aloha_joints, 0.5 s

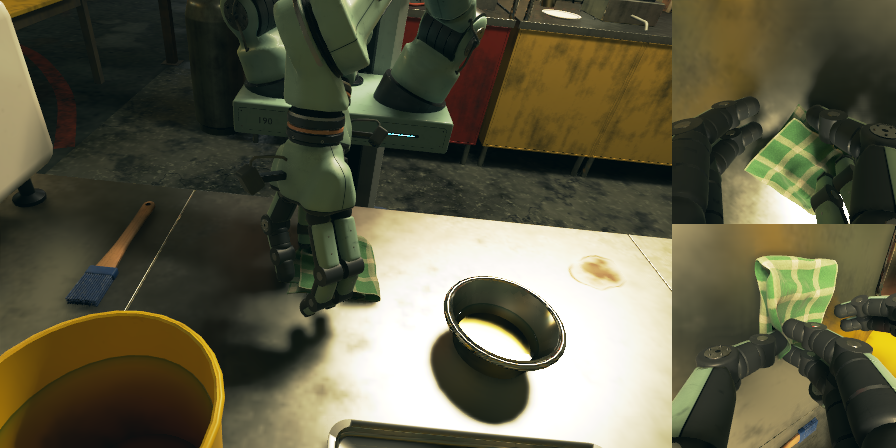R joints -60 49 -46 113 -17 4 41, 660 -20 832, 60 1 -80, 80 1 60, 0, tips 0 -8 178, 15 8 179, -15 8 179. L joints -34 63 -23 59 -21 66 46, 753 -30 828, 20 -1 -98, -74 -66 -15, 48, tips 0 35 176, 15 -35 178, -15 -36 179. Torso joints 380. Camera 1142 -2 1210, -80 1 -60, -5 99 9
[-0.592, 1.091, -0.400, 1.038, -0.363, 1.156, 0.803, 0.32, 0.000, 0.035, 0.176, 0.015, -0.035, 0.178, -0.015, -0.036, 0.179, -1.050, 0.859, -0.794, 1.975, -0.290, 0.062, 0.711, 0.00, 0.000, -0.008, 0.178, 0.015, 0.008, 0.179, -0.015, 0.008, 0.179, 0.380]

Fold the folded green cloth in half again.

[-0.592, 1.097, -0.402, 1.041, -0.363, 1.148, 0.809, 0.34, 0.000, 0.039, 0.177, 0.015, -0.035, 0.178, -0.015, -0.036, 0.178, -1.017, 0.841, -0.759, 1.937, -0.312, 0.142, 0.678, 0.00, 0.000, -0.014, 0.176, 0.015, 0.014, 0.178, -0.015, 0.014, 0.178, 0.380]
